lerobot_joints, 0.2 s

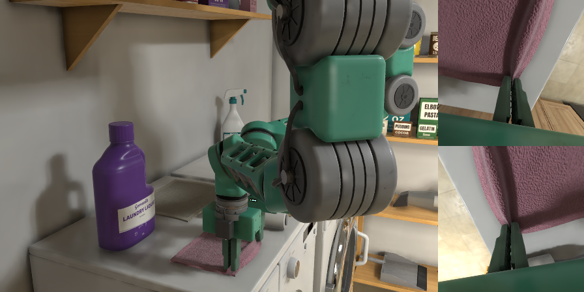R joints -48 -61 45 98 150 98 108, 146 -74 5, 0 0 -100, 100 -1 -1, 4. L joints -48 -58 41 99 30 -99 -11, 147 71 4, 0 0 -100, -100 0 0, 5. Torso joints 530. Base. Camera -179 793 471, 43 -87 -24, -90 -44 -1
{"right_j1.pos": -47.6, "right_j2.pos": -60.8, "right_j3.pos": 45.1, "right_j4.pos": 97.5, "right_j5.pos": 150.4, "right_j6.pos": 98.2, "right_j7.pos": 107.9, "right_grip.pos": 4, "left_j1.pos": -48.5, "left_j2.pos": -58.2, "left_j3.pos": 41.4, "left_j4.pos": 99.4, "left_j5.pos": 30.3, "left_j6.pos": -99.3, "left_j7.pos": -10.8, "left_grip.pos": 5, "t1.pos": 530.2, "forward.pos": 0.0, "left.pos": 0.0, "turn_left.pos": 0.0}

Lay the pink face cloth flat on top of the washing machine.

{"right_j1.pos": -47.3, "right_j2.pos": -60.5, "right_j3.pos": 44.9, "right_j4.pos": 97.2, "right_j5.pos": 150.4, "right_j6.pos": 97.9, "right_j7.pos": 107.7, "right_grip.pos": 0, "left_j1.pos": -48.2, "left_j2.pos": -57.8, "left_j3.pos": 41.3, "left_j4.pos": 99.0, "left_j5.pos": 30.2, "left_j6.pos": -99.0, "left_j7.pos": -11.2, "left_grip.pos": 6, "t1.pos": 530.2, "forward.pos": 0.0, "left.pos": -0.1, "turn_left.pos": 0.0}
